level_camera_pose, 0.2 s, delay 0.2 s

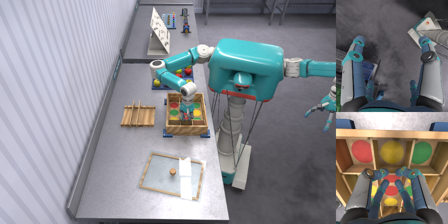R 105 1001 1061, 0 100 5, -71 -4 70, 22, tips 0 -18 123, 18 0 123, 0 18 123, -18 0 123. L 700 772 805, 0 100 0, -94 0 34, 126, tips 0 73 123, 73 0 123, 0 -73 123, -73 0 123. Base. Camera 1067, 0 67 74, 100 0 0
R526750515500600505429496570022t500500500i500500500m500500500r500500500 L675693451500600500406500534126t500500500i500500500m500500500r500500500 B500500500

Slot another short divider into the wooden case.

R518739518500600504440497580022
